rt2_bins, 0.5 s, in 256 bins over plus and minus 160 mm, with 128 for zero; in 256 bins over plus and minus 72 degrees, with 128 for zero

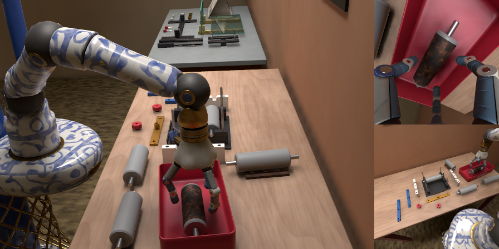R 620 -105 65, 1 -2 -100, 90 44 0, 88, tips 0 -51 147, 45 26 146, -46 27 147. Base. Camera 934 -811 627, -38 81 -44, 92 39 -6

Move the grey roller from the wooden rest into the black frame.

0 146 177 151 130 124 87 107 128 129 128 126 126 128 130 126 128 128 128 128
